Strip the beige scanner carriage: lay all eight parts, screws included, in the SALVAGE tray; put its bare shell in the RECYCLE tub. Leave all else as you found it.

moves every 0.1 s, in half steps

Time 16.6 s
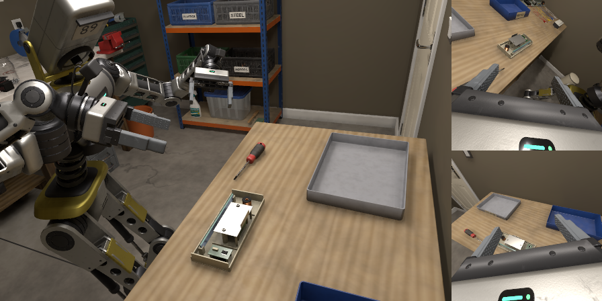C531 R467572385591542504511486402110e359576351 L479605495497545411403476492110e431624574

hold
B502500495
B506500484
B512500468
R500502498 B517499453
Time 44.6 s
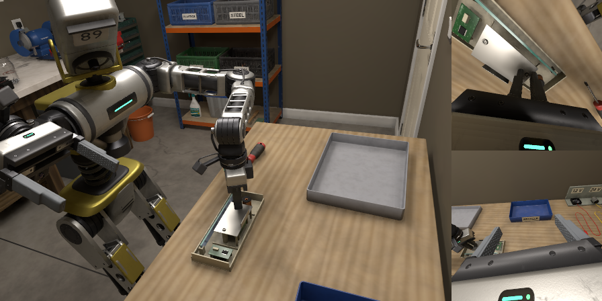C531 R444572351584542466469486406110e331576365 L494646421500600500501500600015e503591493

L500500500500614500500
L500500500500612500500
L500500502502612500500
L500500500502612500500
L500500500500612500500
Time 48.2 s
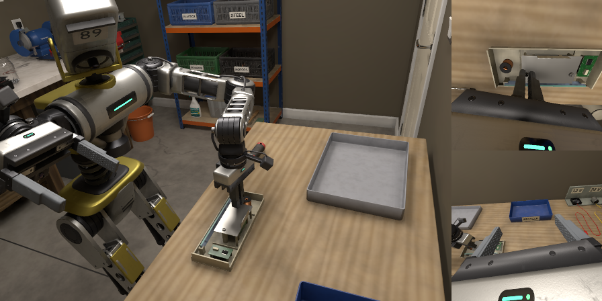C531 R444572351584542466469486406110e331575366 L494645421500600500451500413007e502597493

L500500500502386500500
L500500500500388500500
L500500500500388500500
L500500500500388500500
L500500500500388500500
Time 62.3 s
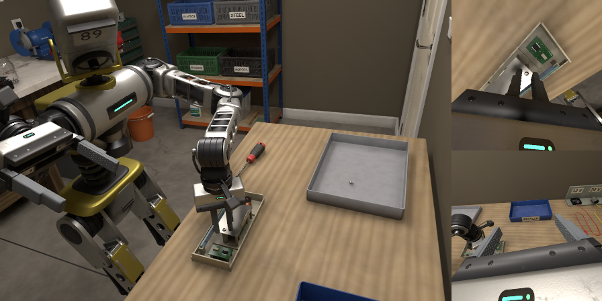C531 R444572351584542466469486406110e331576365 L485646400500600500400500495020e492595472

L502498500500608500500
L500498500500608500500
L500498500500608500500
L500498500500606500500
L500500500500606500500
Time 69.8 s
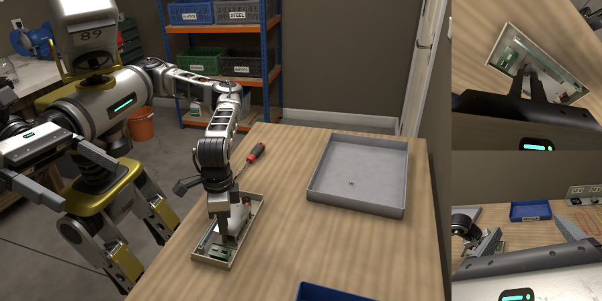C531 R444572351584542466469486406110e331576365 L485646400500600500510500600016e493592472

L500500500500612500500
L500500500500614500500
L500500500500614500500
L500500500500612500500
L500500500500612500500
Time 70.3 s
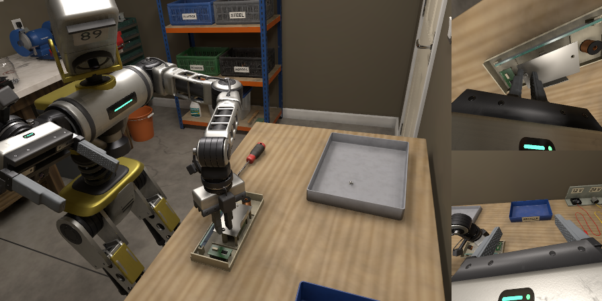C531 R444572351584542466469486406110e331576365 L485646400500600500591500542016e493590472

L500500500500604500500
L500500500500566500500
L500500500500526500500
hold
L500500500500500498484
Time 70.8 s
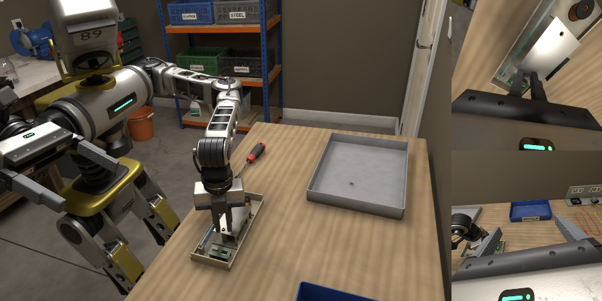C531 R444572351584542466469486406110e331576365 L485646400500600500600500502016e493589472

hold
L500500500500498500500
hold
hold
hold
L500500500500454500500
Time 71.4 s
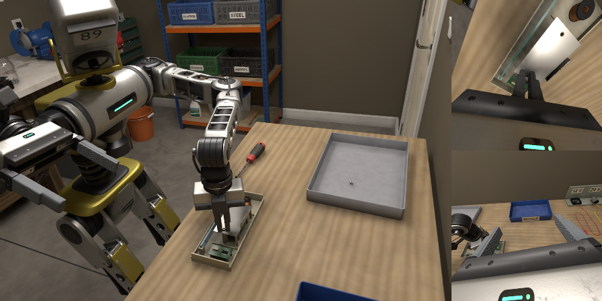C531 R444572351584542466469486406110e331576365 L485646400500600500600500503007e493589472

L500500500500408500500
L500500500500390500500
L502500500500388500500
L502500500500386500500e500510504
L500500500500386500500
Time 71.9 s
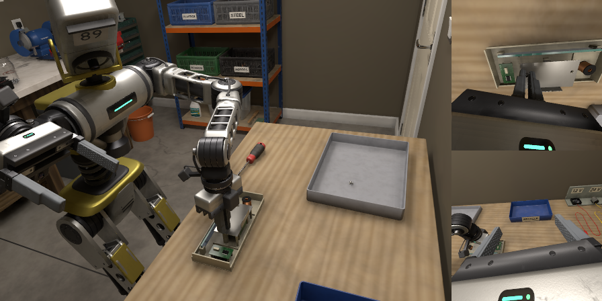C531 R444572351584542466469486406110e331576365 L485646400500600500555500583007e493590472

L500500500500388500500
L500500500500388500500
L500500502500388500500
L500500502500388500500
L500500500500388500500
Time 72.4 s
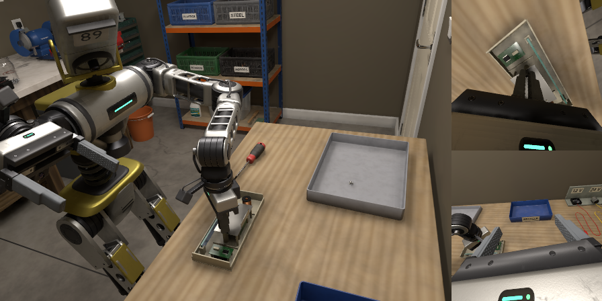C531 R444572351584542466469486406110e331576365 L485646400500600500456500590007e493592472

L500500500500388500500e498512500
L500500500500386500500
L500500500500386500500
L498500500500388500500
L498500500500388500500
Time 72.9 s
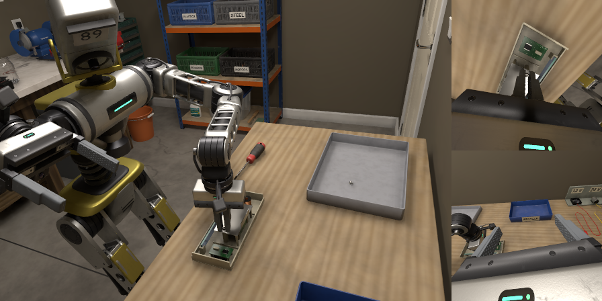C531 R444572351584542466469486406110e331576365 L485646400500600500400500507007e492594472

L500500500500388500500
L500500500500388500500
L498500500500388500500
L498500500500388500500e496516498
L500500500500386500500
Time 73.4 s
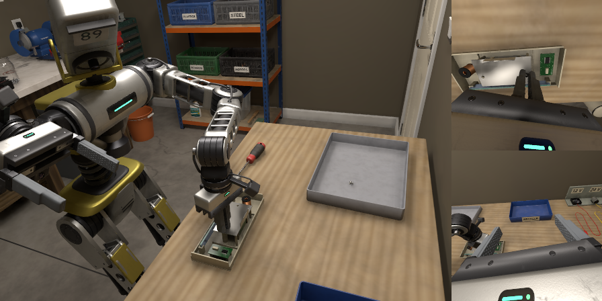C531 R444572351584542466469486406110e331576365 L485646400500600500444500417007e492596472

L500500500500386500500
L500500500500388500500
L500500498500388500500
L500500498500388500500
L500500500500388500500
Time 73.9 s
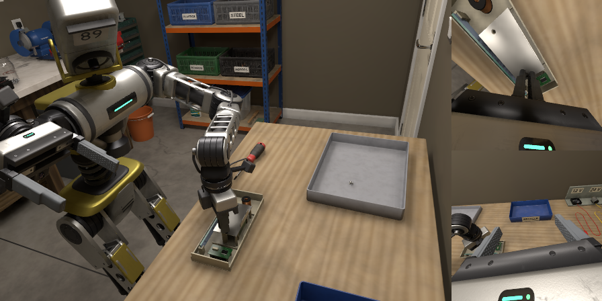C531 R444572351584542466469486406110e331576365 L485646400500600500543500410007e491599472

L500500500500388500500
L500500500500394500510
L500500500500432500509
L500502500500484500500
L500500500500544500500
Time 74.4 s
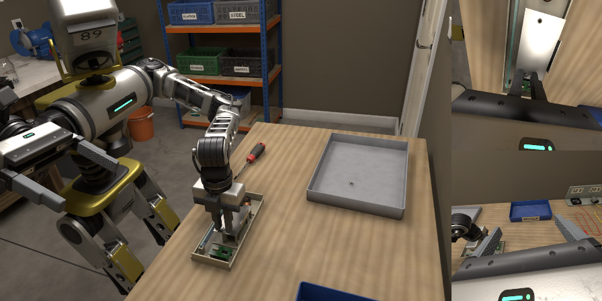C531 R444572351584542466469486406110e331576365 L485646400500600500591500459016e490601471

L500500500500588500500
L500500500500608500500
L500500500500612500500e502496502
L500498500500614500500
L500500500500614500500
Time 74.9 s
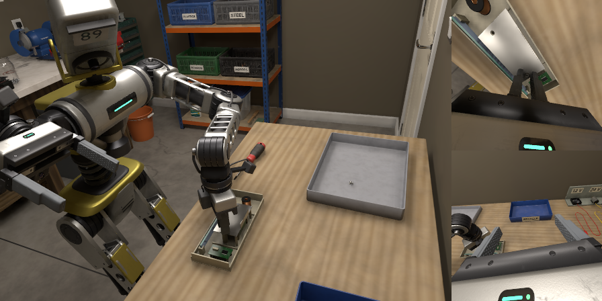C531 R444572351584542466469486406110e331576365 L485646400500600500520500402016e491599472

L500500500500612500500
L500500500500612500500
L500500500500612500500
L500500500500612500500
L500500500500612500500
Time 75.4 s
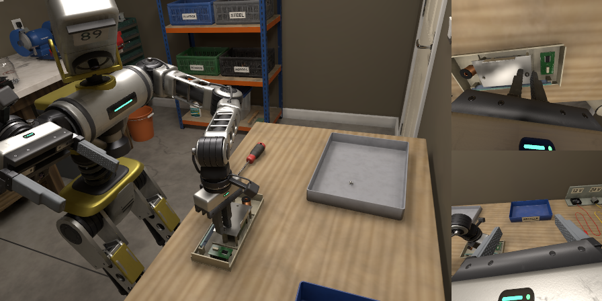C531 R444572351584542466469486406110e331576365 L485646400500600500426500433016e492596472

L500500500500612500500
L500500500500612500500
L500500500500614500500
L500500500500614500500
L502500500500612500500
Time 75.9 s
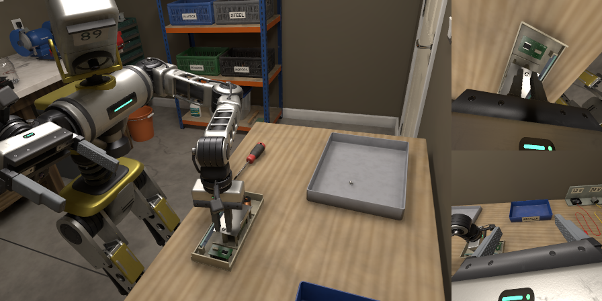C531 R444572351584542466469486406110e331576365 L485646400500600500405500531016e493593472

L500500500500612500500
L500500500500612500500
L500500500500612500500e500500498
L500500500500612500500
L500500500500612500500
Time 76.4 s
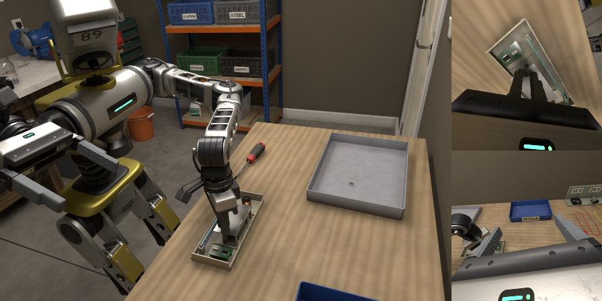C531 R444572351584542466469486406110e331576365 L485646400500600500478500598016e493592472

L500500500500612500500
L500500500500614500500
L500500500502614500500
L500500500502612500500
L500500500500612500500
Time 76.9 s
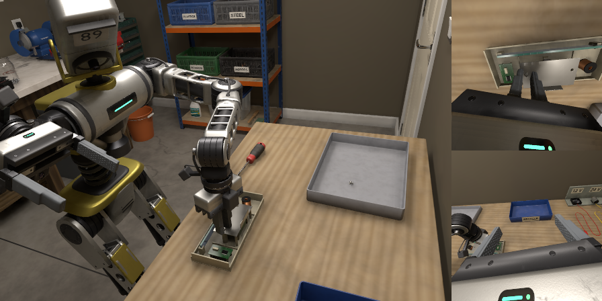C531 R444572351584542466469486406110e331576365 L485646400500600500574500568016e493590472

L500500500500612500500
L500500500500606500500
L500500500500566500500
L500500500500524500500
hold
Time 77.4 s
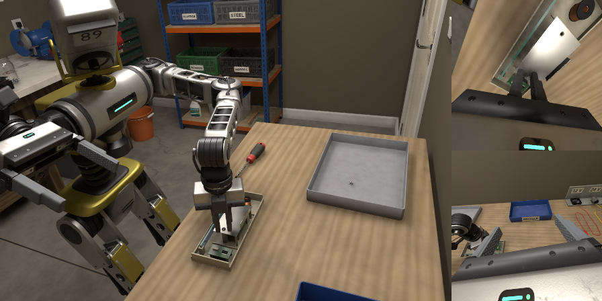C531 R444572351584542466469486406110e331576365 L485646400500600500600500503016e493589472

L500498500500500500484
hold
hold
hold
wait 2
L500500500500454500500
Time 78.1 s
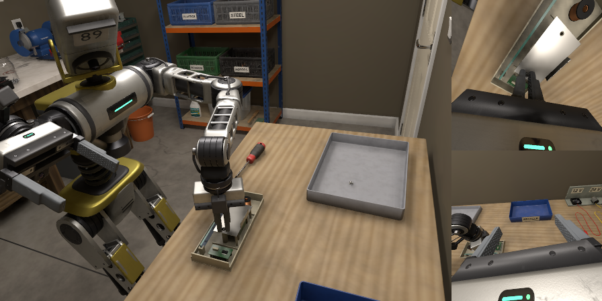C531 R444572351584542466469486406110e331576365 L485646400500600500600500506007e493589472

L500500500500406500500
L500500500500388500500e500508502
L500500500500388500500
L500500500500388500500
L500500500500388500500
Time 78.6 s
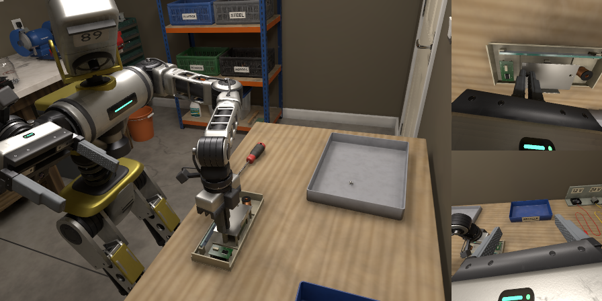C531 R444572351584542466469486406110e331576365 L485646400500600500546500589007e493590472

L500500500500388500500
L500500500500388500500
L500500502500388500500e498514498
L500500502500386500500
L500500500500386500500
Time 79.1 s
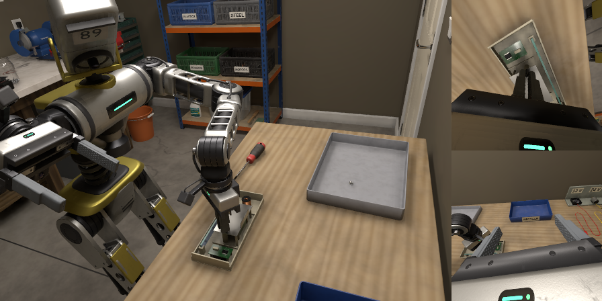C531 R444572351584542466469486406110e331575366 L485646400500600500446500584007e492592472

L500500500500388500500
L500500500500388500500
L500500500500388500500
L500500500500388500500
L500500500500388500500
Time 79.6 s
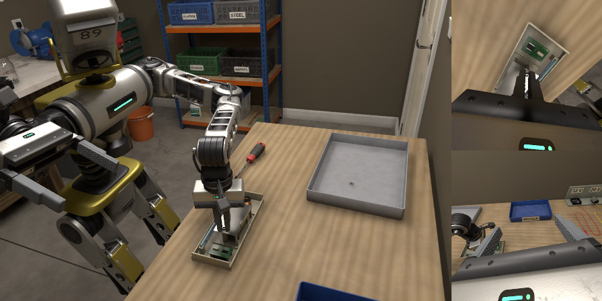C531 R444572351584542466469486406110e331575366 L485646400500600500400500496007e492594472

L500500500500386500500
L500500500500386500500
L500500500500388500500
L500500500500388500500
L500500500500388500500
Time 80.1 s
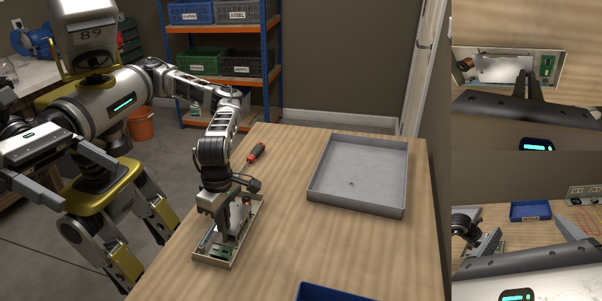C531 R444572351584542466469486406110e331575366 L485646400500600500453500412007e492596472

L500500500500388500500
L500500500500388500500
L500500500500388500500e496516496
L498500498500386500500
L498500498500386500500
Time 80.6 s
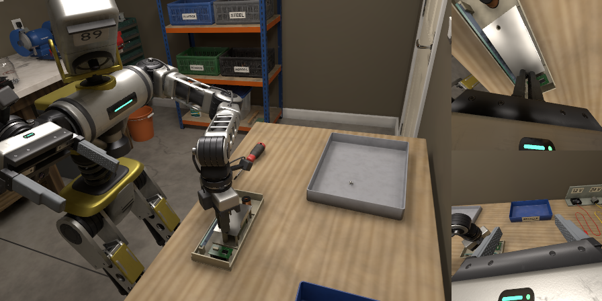C531 R444572351584542466469486406110e331576365 L485646400500600500553500415007e491599472

L500500500500388500500
L500500500500396500510
L500500500500434500509
L500502500500476500500
hold
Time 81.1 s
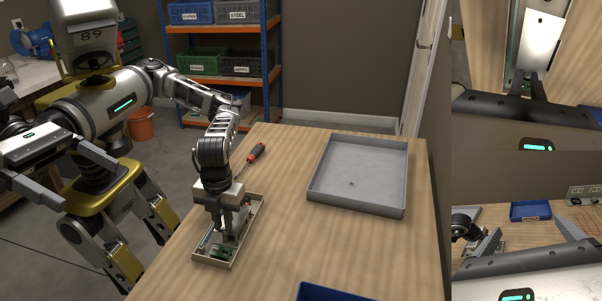C531 R444572351584542466469486406110e331576365 L485646400500600500592500461016e490601471

L500500500500508500500
L500500500500546500500
L500500500500588500500
L500500500500608502500
L500500500500612500500
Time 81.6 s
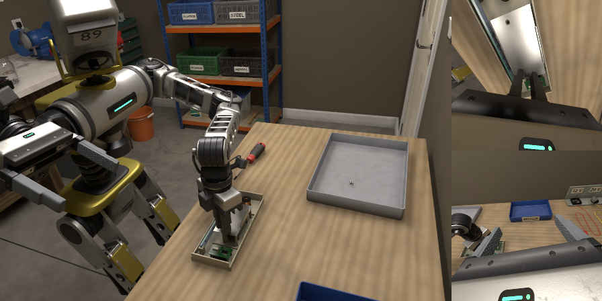C531 R444572351584542466469486406110e331576365 L485646400500600500550500413016e491599471

L500498500500612500500
L500500500500614500500
L502500500500614500500
L500500500500612500500e502494502
L500500500500612500500
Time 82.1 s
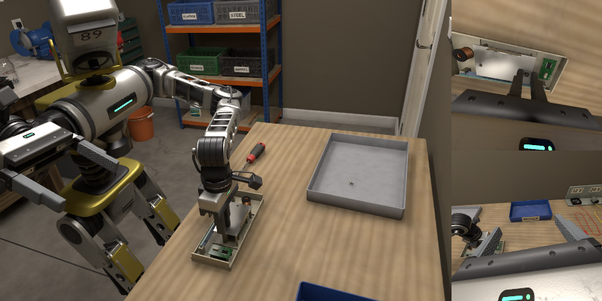C531 R444572351584542466469486406110e331576365 L485646400500600500450500413016e492596472

L500500500500612500500
L500500500500612500500
L500500500500612500500
L500500500500612500500
L500500500500614500500
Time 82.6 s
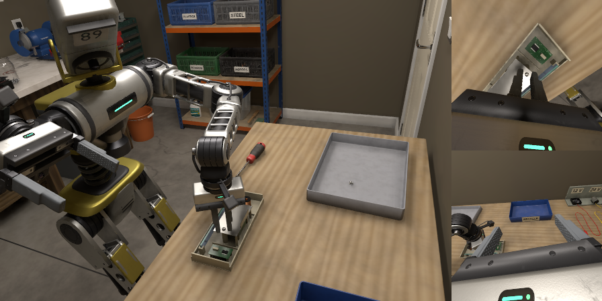C531 R444572351584542466469486406110e331576365 L485646400500600500400500499016e492593472

L500500500500614500500
L500498500500612500500
L500500500500612500500
L500500502500612500500
L500500500500612500500e500502500
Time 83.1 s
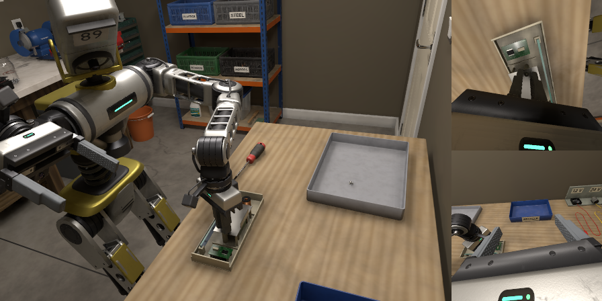C531 R444572351584542466469486406110e331576365 L485646400500600500449500586016e493591472

L500500500500612500500
L500500500502612500500
L502500500502614500500
L500500498500614502500
L500500500500612500500
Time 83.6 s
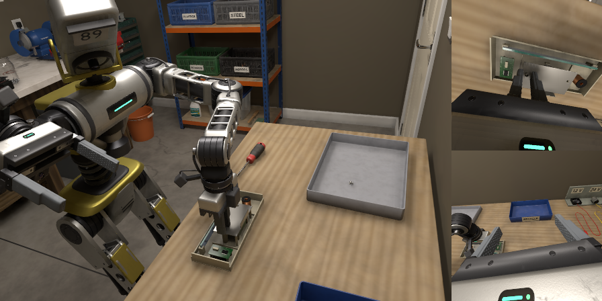C531 R444572351584542466469486406110e331576365 L485646400500600500549500587016e493591472

L500500502500612500500
L500500500500612500500
L500500500500612500500
L500500500500606500500
L500500500500566500500
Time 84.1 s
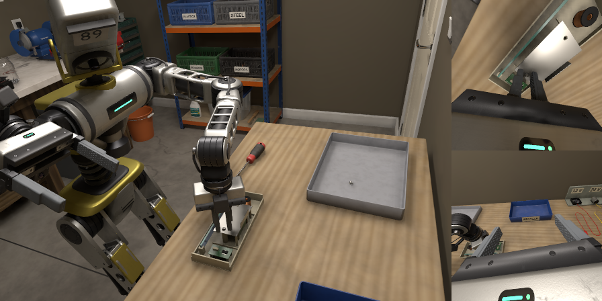C531 R444572351584542466469486406110e331576365 L485646400500600500600500507016e493589472

L500500500500524500500
hold
L500500500500500500484
hold
hold
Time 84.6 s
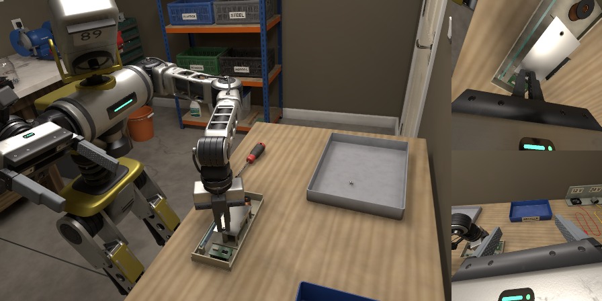C531 R444572351584542466469486406110e331576365 L485646400500600500600500503008e493589472

hold
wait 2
L500500500500454500500
L500500500500408500500
L500500500500388500500
L500500500500388500500e500510502
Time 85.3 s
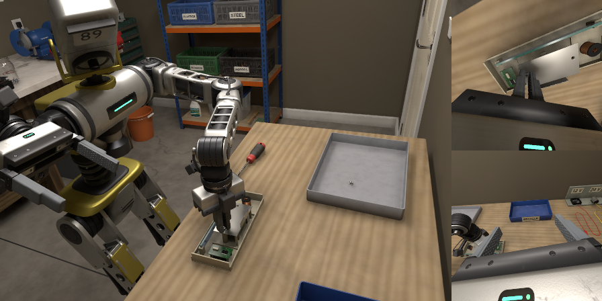C531 R444572351584542466469486406110e331576365 L485646400500600500578500562008e493589472

L502500500500388500500
L500500500500388500500
L500500500500386500500
L498500500500386500500
L500500500500388500500
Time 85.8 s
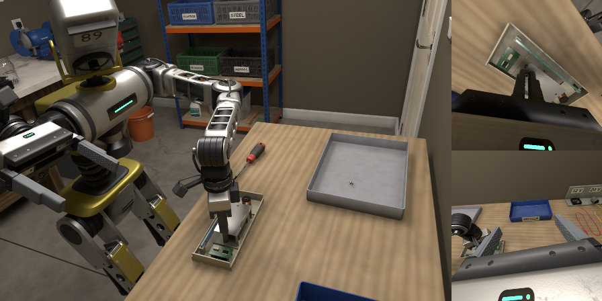C531 R444572351584542466469486406110e331577365 L485646400500600500485500599008e493591472

L500500500500388500500
L500500500500388500500
L500500500500388500500e498512502
L500500502500388500500
L500500502500386500500
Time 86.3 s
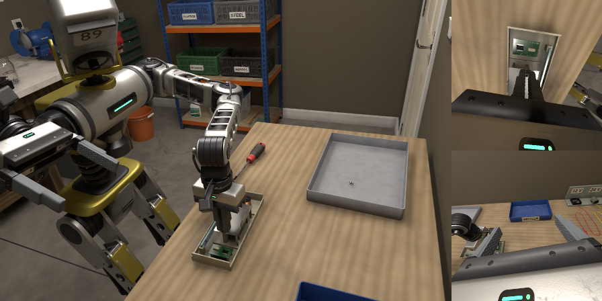C531 R444572351584542466469486406110e331576365 L485646400500600500407500537008e492593472

L500500500500386500500
L500500500500388500500
L500500500500388500500
L500500500500388500500
L498500500500388500500
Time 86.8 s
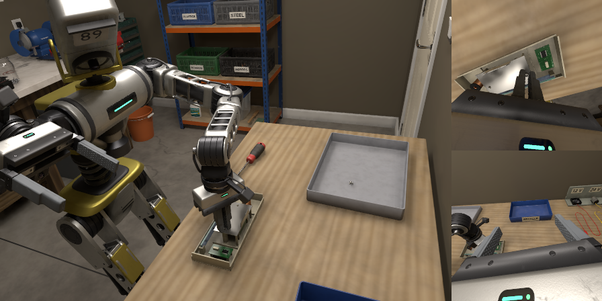C531 R444572351584542466469486406110e331576365 L485645400500600500421500438008e492594472

L498500500500388500500
L500500500500388500500e496516498
L500500498500386500500
L500500498500386500500
L500500500500388500500
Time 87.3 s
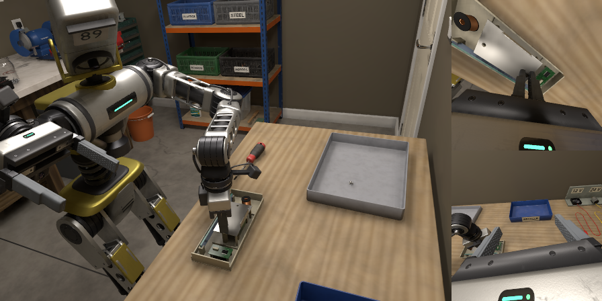C531 R444572351584542466469486406110e331576365 L485645400500600500514500401008e491597472

L500500500500388500500
L500500500500388500500
L500500500500388500500
L500500500500394500510
L500500500500434500508
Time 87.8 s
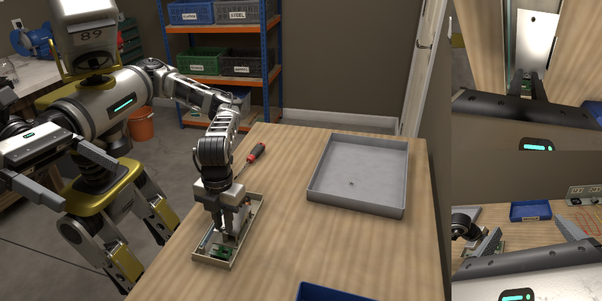C531 R444572351584542466469486406110e331576365 L485645400500600500590500457018e491600472

L500500500500484500500
L500500500500542500500
L500500500500588500500
L500500500500608500500
L500500500500612500500
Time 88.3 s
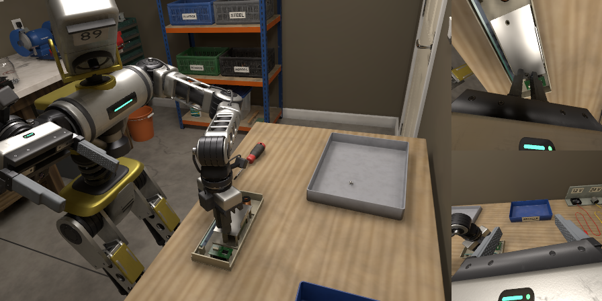C531 R444572351584542466469486406110e331576365 L485645400500600500550500413016e491598472

L500500500500614500500
L500500500500614500500e502494502
L500500500500612500500
L500500500500612500500
L500500500500612500500
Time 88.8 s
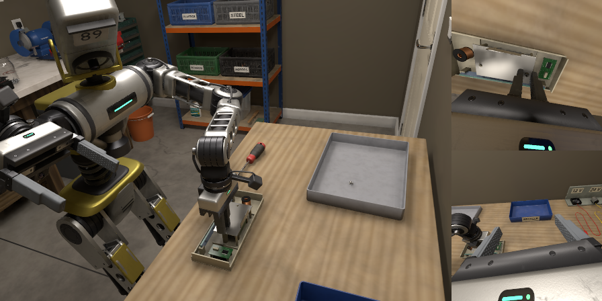C531 R444572351584542466469486406110e331576365 L485645400500600500450500413016e492596472

L500500500500612500500
L500500500500612500500
L500500500500612500500
L500500500500614500500
L500500500500614500500
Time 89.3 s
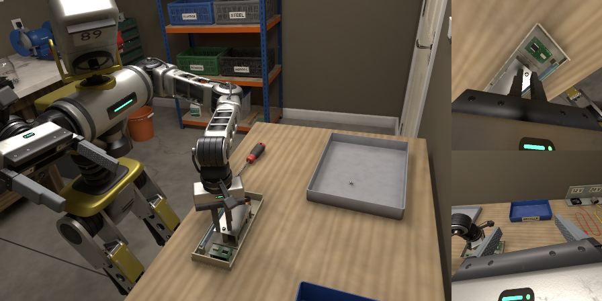C531 R444572351584542466469486406110e331576365 L485646400500600500400500500016e492593472

L500500500500612500500
L500500500500612502500
L500500500500612502500
L502500500500612500500
L500500500500612500500e500498500
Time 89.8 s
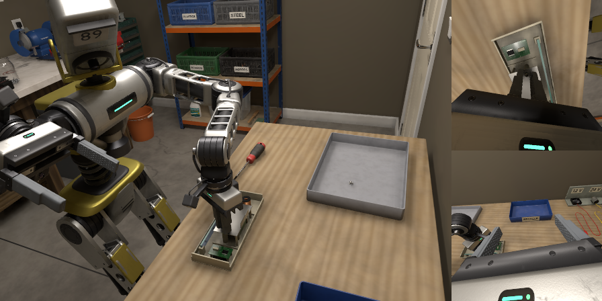C531 R444572351584542466469486406110e331576365 L485646400500600500449500586016e493591472

L500498500500612500500
L500500500500614500500
L500500500500614500500
L500500500500612500500
L500500500500612500500
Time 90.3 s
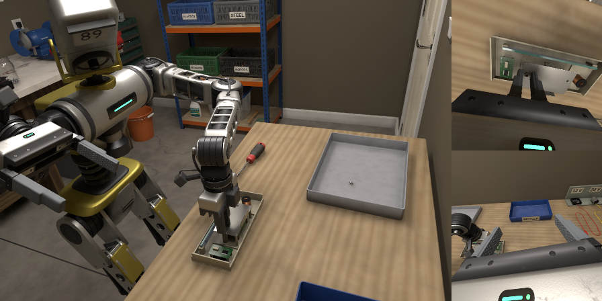C531 R444572351584542466469486406110e331576365 L485645400500600500549500587016e493590472

L500500500500612500500
L500500500500612500500
L500500500500612500500
L500500500500606500500
L500500500500566500500
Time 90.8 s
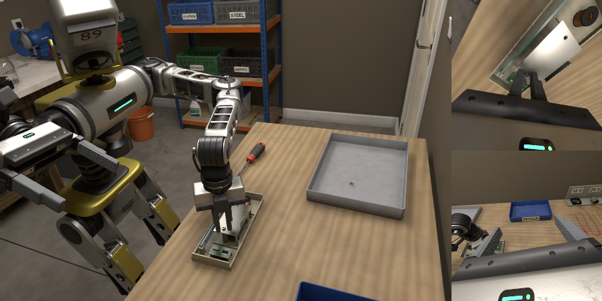C531 R444572351584542466469486406110e331576365 L485645400500600500600500507016e493589472

L500500500500524500500
hold
L500500500500500500484
hold
hold
hold
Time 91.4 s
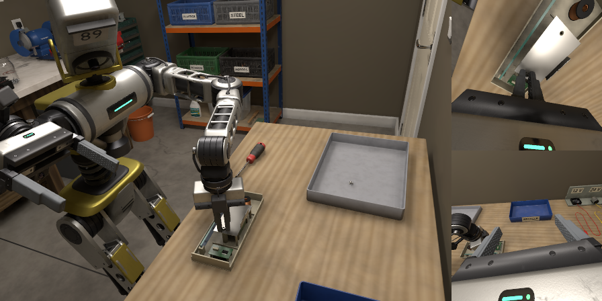C531 R444572351584542466469486406110e331576365 L485645400500600500600500503008e493589472

L500500500500492500500
L500500500500454500500
L500500500500414500500e500510502
L500500500500394500500
L500500500500390500500
